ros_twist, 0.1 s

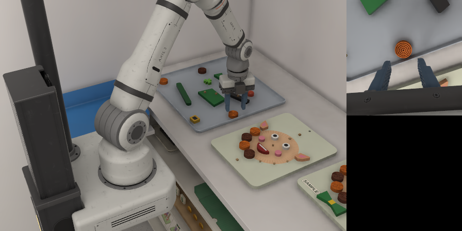R 523 155 896, -1 0 -100, 96 -29 0, 46. Base. Camera -240 -937 1808, 35 73 -58, 89 -45 -3

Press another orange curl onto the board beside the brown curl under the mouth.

twist: {linear: {x: 0.012, y: 0.032, z: -0.008}, angular: {x: 0.01, y: 0.02, z: 0.15}}
gripper: {position: 0.046}
cmd_vel: {linear: {x: 0.000, y: 0.000}, angular: {z: 0.00}}
